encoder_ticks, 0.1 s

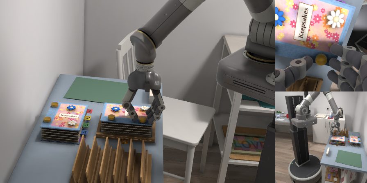R joints -92 46 -50 125 45 47 122, 333 318 98, -3 -3 -100, -69 -72 4, 32, tips 0 -29 176, 30 26 178, 0 26 178, -30 25 178. Torso joints 831. Base. Camera -428 1441 866, 51 -73 -45, -79 -60 7
997,2569,1481,3466,2565,2587,3438,32,0,-29,176,30,26,178,0,26,178,-30,25,178,831,0,0,2048

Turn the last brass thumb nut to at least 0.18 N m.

1038,2523,1545,3468,2493,2524,3215,32,0,-29,176,30,26,178,0,27,178,-30,25,178,831,0,0,2048
